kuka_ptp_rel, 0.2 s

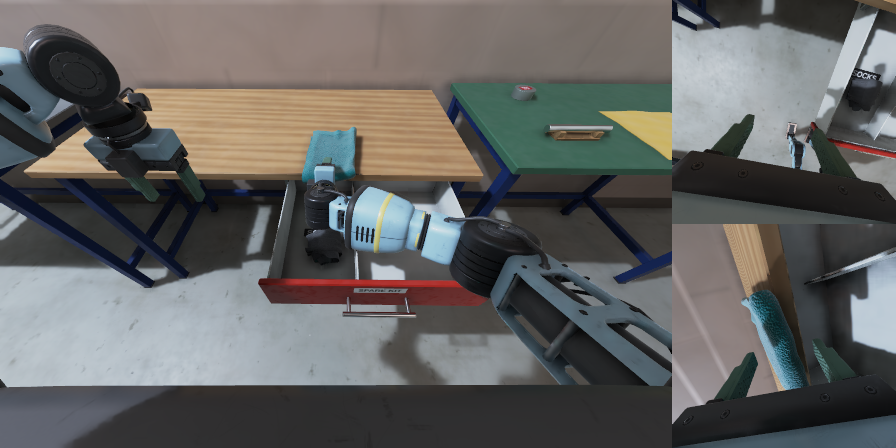R joints 97 2 -88 67 -4 -67 0, 722 22 832, 94 -4 -34, -34 2 -94, 77. L joints 128 55 -88 101 95 -97 46, 518 308 954, 1 0 -100, -1 -100 0, 80. Torso joints 360. Base. Head 0 52. Camera 206 0 1255, 62 0 -78, 0 -100 0

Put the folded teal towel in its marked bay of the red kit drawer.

R: PTP_REL {A1 0.00, A2 -0.04, A3 0.02, A4 -0.11, A5 0.01, A6 0.05, A7 -0.01}
R: GRIP(37.4)
